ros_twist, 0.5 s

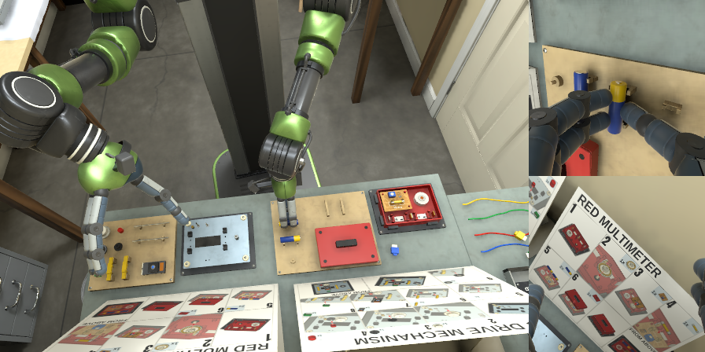R 523 -215 357, 78 15 -61, 51 -72 48, 126, tips 0 -75 146, 12 74 147, -12 74 147. L 417 25 26, 49 -6 -87, -86 11 -50, 7, tips 0 12 146, 12 -12 146, -12 -12 147. Base. Camera 731 -19 845, -48 1 -88, 20 98 -10

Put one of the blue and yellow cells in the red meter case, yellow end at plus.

right_twist: {linear: {x: 0.000, y: 0.000, z: 0.000}, angular: {x: 0.00, y: 0.00, z: 0.00}}
right_gripper: {position: 0.126}
right_thumb: {thumb_x: 0.000, thumb_y: 0.000, thumb_z: 0.000}
right_index: {index_x: 0.000, index_y: 0.000, index_z: 0.000}
right_middle: {middle_x: 0.000, middle_y: 0.000, middle_z: 0.000}
left_twist: {linear: {x: 0.017, y: 0.082, z: 0.077}, angular: {x: 0.01, y: 0.13, z: 0.00}}
left_gripper: {position: 0.000}
left_thumb: {thumb_x: 0.000, thumb_y: 0.000, thumb_z: 0.000}
left_index: {index_x: 0.000, index_y: 0.000, index_z: 0.000}
left_middle: {middle_x: 0.000, middle_y: 0.000, middle_z: 0.000}
cmd_vel: {linear: {x: 0.000, y: 0.000}, angular: {z: 0.000}}
